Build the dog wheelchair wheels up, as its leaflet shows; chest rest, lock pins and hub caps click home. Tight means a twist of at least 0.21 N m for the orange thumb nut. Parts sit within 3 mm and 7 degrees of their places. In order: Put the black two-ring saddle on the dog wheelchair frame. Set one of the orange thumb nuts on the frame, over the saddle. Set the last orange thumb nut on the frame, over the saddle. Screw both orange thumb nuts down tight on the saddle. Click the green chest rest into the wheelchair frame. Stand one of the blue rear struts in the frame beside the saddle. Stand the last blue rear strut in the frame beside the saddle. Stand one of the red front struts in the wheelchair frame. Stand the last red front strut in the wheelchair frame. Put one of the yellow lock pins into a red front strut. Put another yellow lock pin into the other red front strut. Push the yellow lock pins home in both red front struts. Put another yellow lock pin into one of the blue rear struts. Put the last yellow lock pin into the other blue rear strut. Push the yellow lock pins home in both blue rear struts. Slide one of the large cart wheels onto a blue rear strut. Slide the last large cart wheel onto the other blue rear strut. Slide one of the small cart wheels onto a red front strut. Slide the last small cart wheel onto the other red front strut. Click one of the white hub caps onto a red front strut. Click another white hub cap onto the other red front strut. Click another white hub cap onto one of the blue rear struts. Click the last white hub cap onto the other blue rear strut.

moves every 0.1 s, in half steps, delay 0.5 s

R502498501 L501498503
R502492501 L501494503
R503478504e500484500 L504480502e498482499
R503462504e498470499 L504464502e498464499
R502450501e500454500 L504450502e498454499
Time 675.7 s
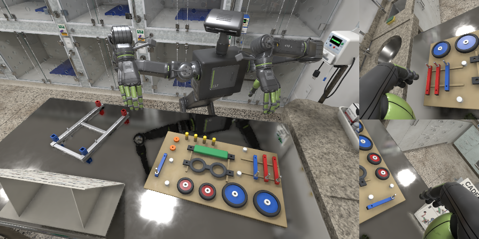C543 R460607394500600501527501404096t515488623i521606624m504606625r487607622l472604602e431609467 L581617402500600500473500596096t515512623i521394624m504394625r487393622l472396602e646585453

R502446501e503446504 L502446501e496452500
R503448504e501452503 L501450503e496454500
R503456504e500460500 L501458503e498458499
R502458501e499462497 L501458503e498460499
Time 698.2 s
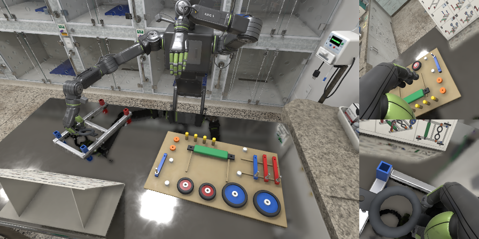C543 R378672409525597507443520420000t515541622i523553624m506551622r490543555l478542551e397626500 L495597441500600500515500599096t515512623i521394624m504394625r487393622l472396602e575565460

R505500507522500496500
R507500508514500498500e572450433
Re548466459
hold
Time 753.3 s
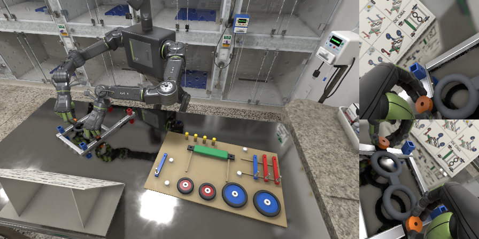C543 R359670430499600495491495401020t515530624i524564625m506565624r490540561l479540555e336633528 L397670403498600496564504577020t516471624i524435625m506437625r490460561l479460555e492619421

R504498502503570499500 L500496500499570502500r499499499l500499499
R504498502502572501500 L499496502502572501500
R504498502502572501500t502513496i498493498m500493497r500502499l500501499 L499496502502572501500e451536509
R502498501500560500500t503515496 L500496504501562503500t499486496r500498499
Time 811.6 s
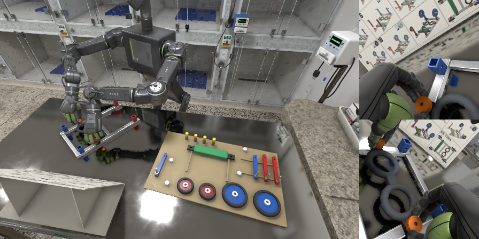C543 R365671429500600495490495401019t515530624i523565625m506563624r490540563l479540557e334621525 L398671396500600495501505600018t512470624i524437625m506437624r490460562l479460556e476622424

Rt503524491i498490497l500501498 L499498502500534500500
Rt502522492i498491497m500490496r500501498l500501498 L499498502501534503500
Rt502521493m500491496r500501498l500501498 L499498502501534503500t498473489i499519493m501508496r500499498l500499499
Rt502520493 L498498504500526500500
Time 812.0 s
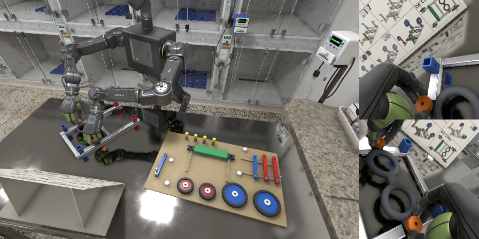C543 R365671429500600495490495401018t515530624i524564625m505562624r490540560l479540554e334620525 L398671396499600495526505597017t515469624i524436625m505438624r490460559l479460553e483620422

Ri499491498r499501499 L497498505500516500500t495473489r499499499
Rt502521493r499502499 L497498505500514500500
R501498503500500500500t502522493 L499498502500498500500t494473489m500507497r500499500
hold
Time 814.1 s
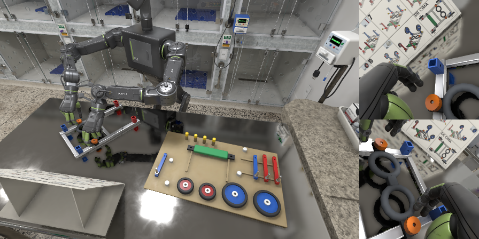C543 R364669429500600495492496400044t515517624i524576625m506575625r490541561l478540556e333619526 L404663395499600495529505596072t515497624i524409626m507409625r490459563l479461557e491617421

R489478530502508501500 L622484490
R489480535503508499500 L621484492503500499500
R488482537503506499500 L621488492
R489486535502506501500 L622490490
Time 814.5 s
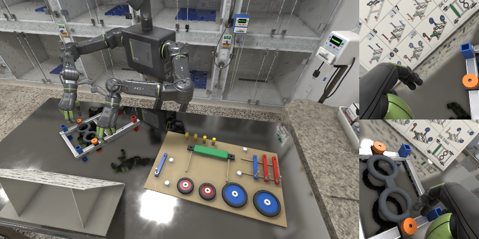C543 R364665431500600496491496400044t515517624i524576625m506576625r490540565l478539559e333618527 L429655392499600496528504596073t515498624i524409626m507409625r490460566l478461560e514614422

R491490527 L622490490
R494492517501504498500 L622492490503498499500
L620494489
R498498504 L620498489
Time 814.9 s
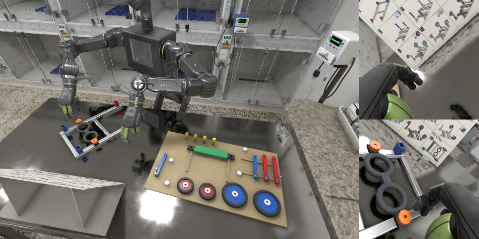C543 R362661436500600497486497401044t515517624i524576625m506576625r490541566l478539560e330616532 L453653390499600497528503596073t515498624i524409626m507409625r490460566l478461560e539611431

L622500490
L622500490
L621506492503498499500e538490566
L618510493
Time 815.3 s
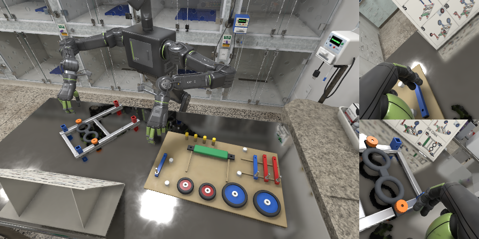C543 R361660441500600498483498402044t515517624i524576625m506576625r490541566l478539560e329615535 L480651387500600498527502596073t515498624i524409626m507409625r490460566l478461560e558608448

L612518492
L600526493
L572526496
L544520498
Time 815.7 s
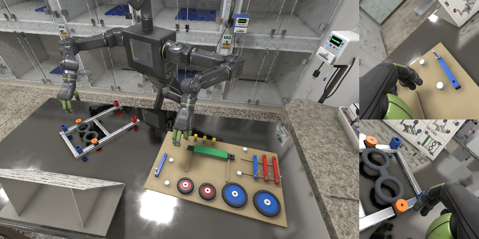C543 R361659441500600498483498402044t515517624i524576625m506576625r490541566l478539560e329615535 L510653384500600499527501596073t515498624i524409626m507409625r490460566l478461560e569604465

L520510501
hold
L498498504
hold
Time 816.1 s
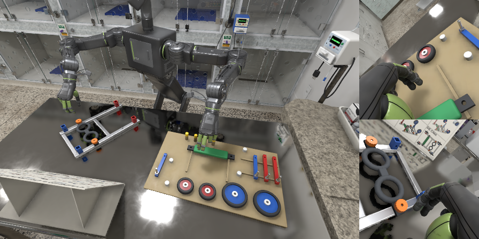C543 R361660441500600498483498401044t515517624i524576625m506576625r490541566l478539560e329615535 L530657382500600500526500596073t515498624i524409626m507409625r490460566l478461560e573603473

hold
hold
L498496504
L497496505
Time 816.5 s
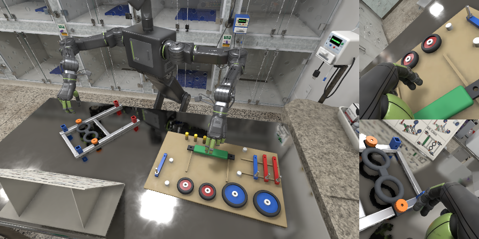C543 R361660441500600498483498402044t515517624i524576625m506576625r490541566l478539560e329615535 L534660382500600500526500596073t515498624i524409626m507409625r490460566l478461560e573602474

hold
L498496504
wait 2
L499510502t500495500i500504500m500505500
L499526502
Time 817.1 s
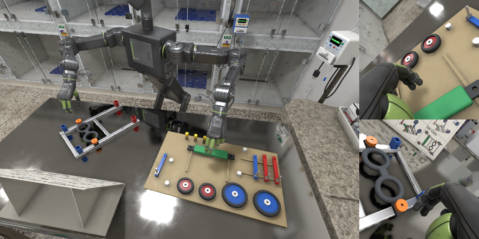C543 R361660441500600498483498401044t515517624i524576625m506576625r490541566l478539560e329615535 L534659382500600500526500596073t515498624i524409626m507409625r490460566l478461560e573602474

L497540501501498498500t500495500i500504500m500505500
L497546501t500495500i500504500m500505500
L499542502i500504500m500505500
L501530503t500496500i500504500m500505500
L498520504t500496500i500504500m500505500
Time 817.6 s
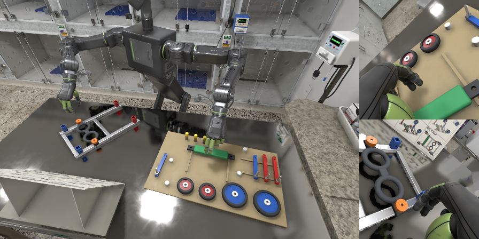C543 R361660441500600498483498402044t515517624i524576625m506576625r490541566l478539560e329615535 L534663382500600500526500596066t515494624i524412626m507413625r490460566l478461560e573602474

L498514504t500496500i500505500m500505500
Lt500496500i500505500m500505500
Lt500496500i500505500m500505500
Lt500496500i500506500m500505500
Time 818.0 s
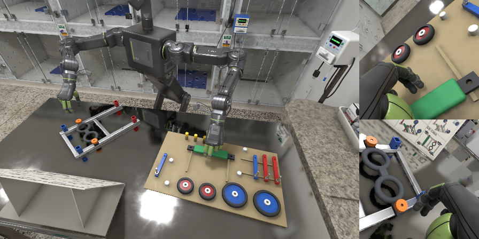C543 R361660441500600498483498401044t515517624i524576625m506576625r490541566l478539560e329615535 L534672382501600500526499597055t515489624i524418626m507420625r490460566l478461560e572602471

Lt500496500i500506500m500505500
Lt500496500i500506500m500505500
Lt500499500i500506500m500503500
Lt500501500i500504500m500500499
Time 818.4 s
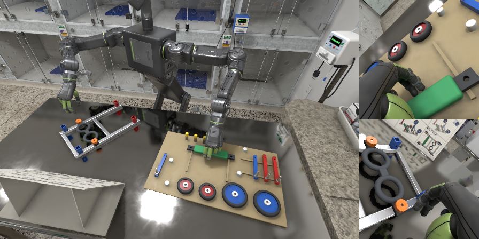C543 R361660441500600498483498401044t515517624i524576625m506576625r490541566l478539560e329615535 L533674382501600500526499597043t515484624i524424626m507426625r490460566l478461560e572603471

Lt500488498i499505498m499505498r500500499l501500499
L500498504t501476495i499509497m499510496r500500497l501500497
Lt503469491i498513496m499514495
Lt503471492r500500497l501500497
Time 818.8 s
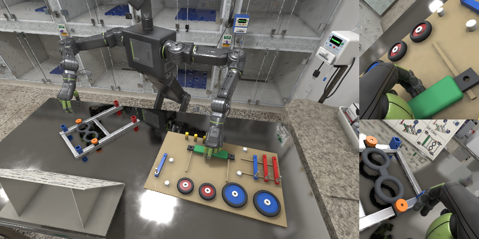C543 R361660441500600498483498402044t515517624i524576625m506576625r490541566l478539560e329615535 L533674382501600500526500597037t515483625i524431626m507430626r490460566l478461560e572603471

Lt503471492i499515496m500515495r500500497l501499497
L497492501i499515496
L495484502r500500497l500500498
L482472504500502500500m499514495l500500498
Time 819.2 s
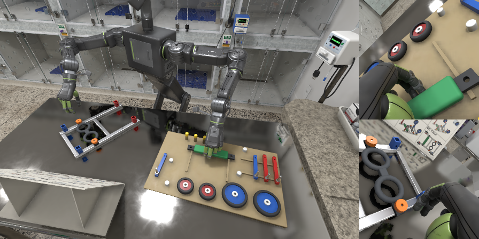C543 R361660441500600498483498402044t515517624i524576625m506576625r490541566l478539560e329615535 L534674382501600500526500597034t515480624i523431625m506431625r490460564l479461557e572602471

L460458509500506500500r499500497l500500498e502510501
L434454516500508500500
L409456525498510499500r500499498l500499499
L393466533500512500500
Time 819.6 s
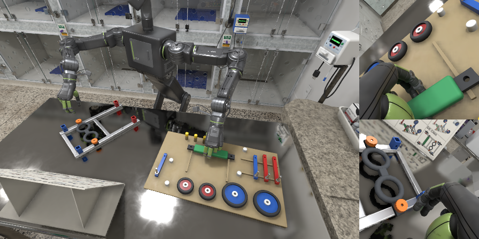C543 R361660441500600498483498401044t515517624i524576625m506576625r490541566l478539560e329615535 L533672382501600500526499597034t515480624i524431625m507431625r491460560l479460554e572602471

L386474539500514500500
L386480543500514500500r499499499l500499499
L387484546500512500500
L389486547500512500500
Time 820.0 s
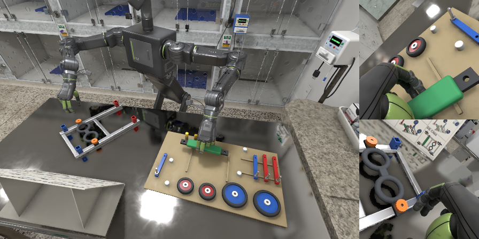C543 R361660441500600498483498402044t515517624i524576625m506576625r490541566l478539560e329615535 L516663386501600500532500595034t515480624i524431625m506431625r490459557l479460552e571604469

L388490548502514501500r500498499
L390492549502514501500
L389492551500514500500
L388494553500514500500e431514424
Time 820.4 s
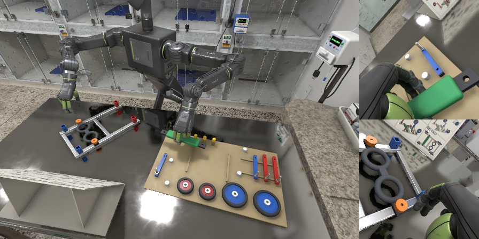C543 R361660441500600498483498402044t515517624i524576625m506576625r490541566l478539560e329615535 L495660394501600500540500592034t515480624i524431625m506431625r490458557l478459551e567605460

L388498553499514502500e416512426
L390498554499512502500e410514430
L391500555502512501500e401516434
L390502556500514500500e391516440
